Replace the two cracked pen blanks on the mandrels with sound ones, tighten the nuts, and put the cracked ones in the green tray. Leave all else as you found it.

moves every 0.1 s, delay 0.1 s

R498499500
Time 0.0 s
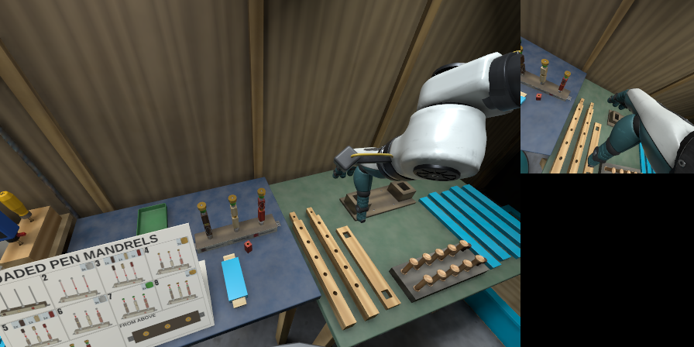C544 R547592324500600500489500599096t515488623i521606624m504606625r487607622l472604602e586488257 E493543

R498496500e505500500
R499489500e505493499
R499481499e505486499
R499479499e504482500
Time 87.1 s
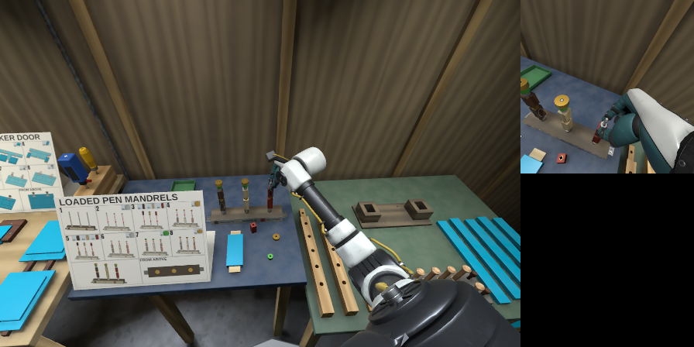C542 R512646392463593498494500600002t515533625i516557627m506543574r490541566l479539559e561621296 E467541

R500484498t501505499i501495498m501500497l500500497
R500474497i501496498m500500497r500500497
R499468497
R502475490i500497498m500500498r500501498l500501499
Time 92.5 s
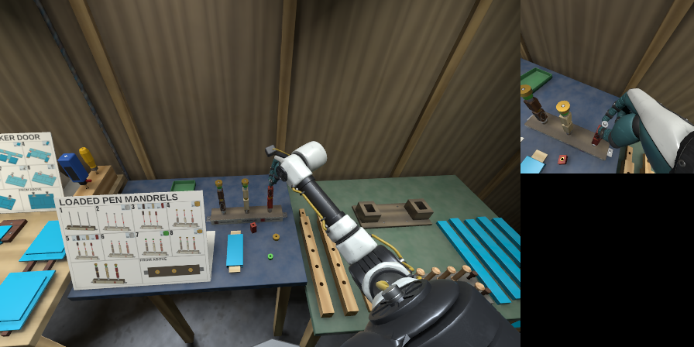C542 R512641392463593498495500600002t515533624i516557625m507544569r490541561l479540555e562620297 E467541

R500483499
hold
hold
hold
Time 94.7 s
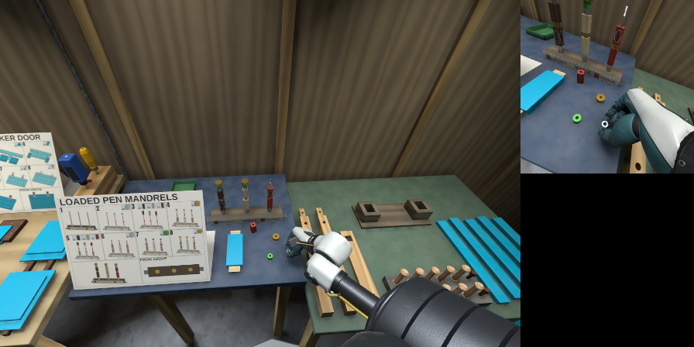C542 R526684348463593498494500600002t515533624i516557625m507544569r490541561l479540555e584623256 E467541

R499510500
R499503501
hold
hold
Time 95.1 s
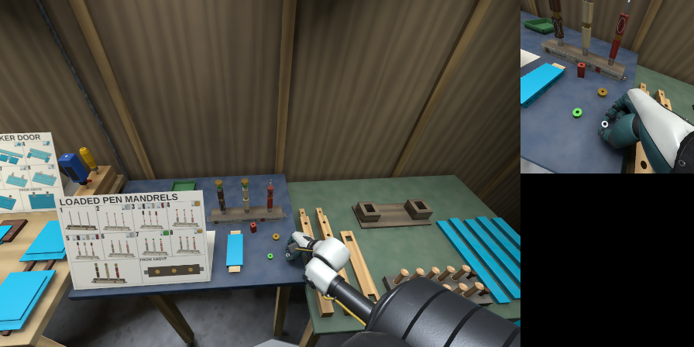C542 R526688348463593498494500600002t515533624i516557625m507544569r490541561l479540555e581626255 E467541

Rt500502499i501498499
Rt499500500i500500501
Rt500498500i500502500
Rt500496500i499504499
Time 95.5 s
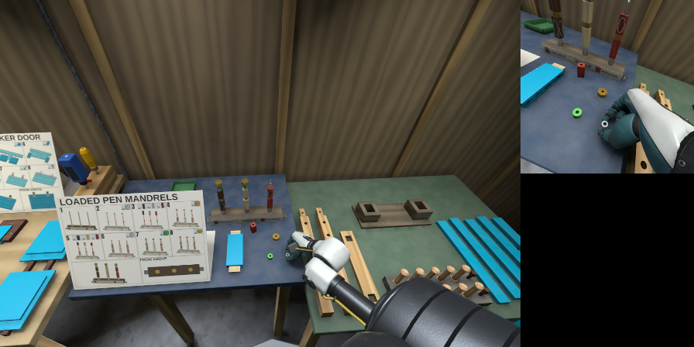C542 R526688348463593498494500600003t515533624i516557626m507544569r490541561l479540555e581626255 E467541

Rt500489500i499513499m500500502r500500501l500500501
Rt500484500i499516499r500500502l500500502
Rt499484500i499510500m500499503
Rt499488500m500500502r500500502l500500502
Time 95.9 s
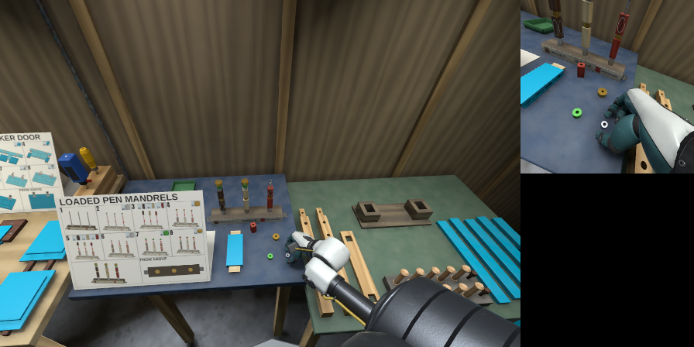C542 R526688348463593498494500600021t516522624i515571625m507544570r490541562l478540557e581626255 E467541

Rt498493500i500500501m500500503r500500502
Rt499499500i500501500r500499503l501499502
Rt500510500i501496500r500500501l501499501
Rt501517498i502490498m500500497r500500498l501500498
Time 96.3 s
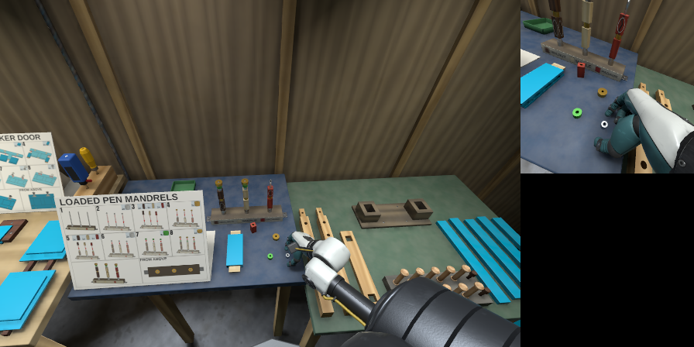C542 R526688348463593498494500600029t515514624i515573625m507543573r490540565l479539559e581626255 E467541

Rt501520497i502487497r500500497
Rt500514497i501490497m500500497r500500497l501500497
R498492501t499492502i498509502m499500502r500500502l500500502
R499481500t499488503r500500502l500500502
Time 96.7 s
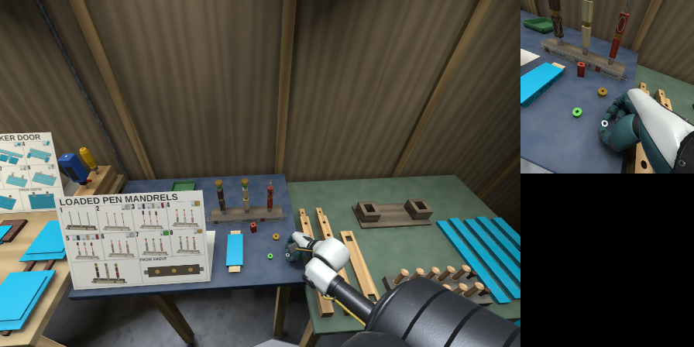C542 R526688348463593498494500600003t516534622i517560622m507543570r490540562l479540556e581626254 E467541

R498466503m500500502r500500502l500500502
R497454508m500500502r500500502l500500501
R494447516i500501500
R491447524
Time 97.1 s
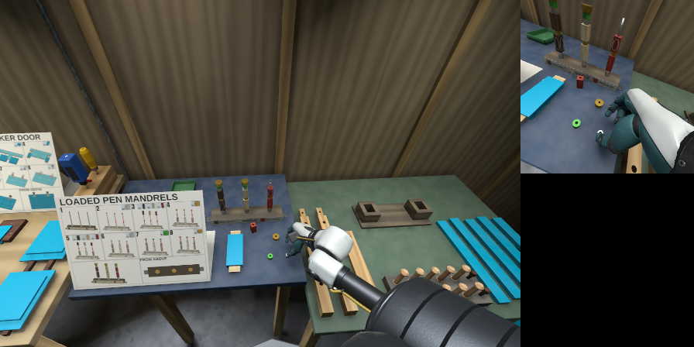C542 R525674350463593498494500600021t515522624i515572625m506543573r490540565l478540559e587621258 E467541

R488452532
R486457538
R485460541
R484460542
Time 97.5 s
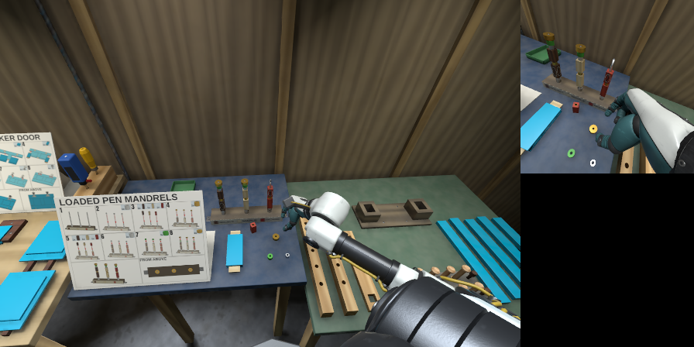C542 R521656363463593498494500600022t515521625i515572625m506543574r490540566l478540559e591614273 E467541

R485461542
R485460543
R485465544
R485471545
